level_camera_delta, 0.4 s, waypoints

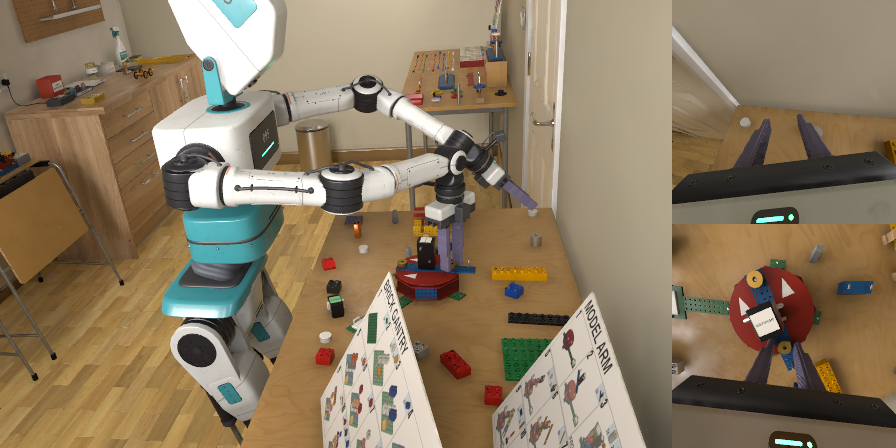R 201 738 1306, 0 100 0, 74 0 68, 35. L 446 704 1547, 71 71 7, 9 0 -100, 49. Base. Camera 1607, -4 42 91, 99 10 0

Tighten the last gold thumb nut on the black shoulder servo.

R500500500500394500465 L500500500 B500500500
